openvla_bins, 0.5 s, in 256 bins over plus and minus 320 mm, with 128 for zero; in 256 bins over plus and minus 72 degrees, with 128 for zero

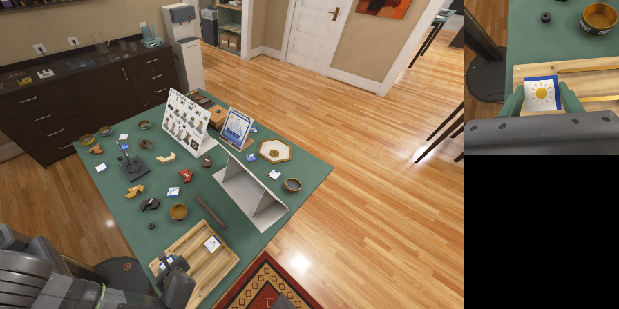R -246 428 750, -43 19 88, 72 -51 46, 57. Base. Camera 1728, -1 -68 -73

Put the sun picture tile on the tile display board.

124 134 141 128 128 129 167 128 128 128
